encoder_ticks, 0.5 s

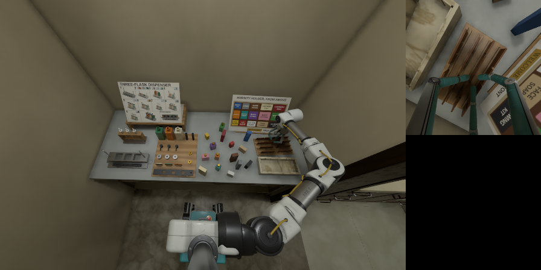R joints 89 57 -105 73 94 -74 10, 618 -519 75, 0 0 -100, 100 9 0, 25, tips 0 -18 200, 17 10 200, -17 9 200. Torso joints 410. Base. Camera 54 -9 1099, 50 2 -87, 3 -100 -1
3065,2697,849,2875,3118,1205,2165,25,0,-18,200,17,10,200,-17,9,200,410,0,0,2048

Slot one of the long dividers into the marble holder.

3028,2683,852,2851,3114,1236,2157,0,0,-6,200,7,4,200,-8,4,200,410,0,0,2048
